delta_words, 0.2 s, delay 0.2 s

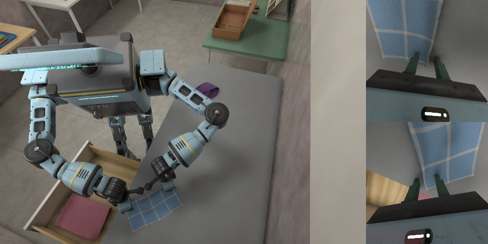R -288 958 206, 2 100 -5, 42 -6 -91, 38. L -110 959 294, 2 100 -3, -42 4 91, 39. Base. Camera 1792, -3 82 57, 100 4 0

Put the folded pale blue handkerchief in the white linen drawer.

R down 2 tipaway 0 close 10 L down 2 near 1 tipaway 0 close 12 B500500500
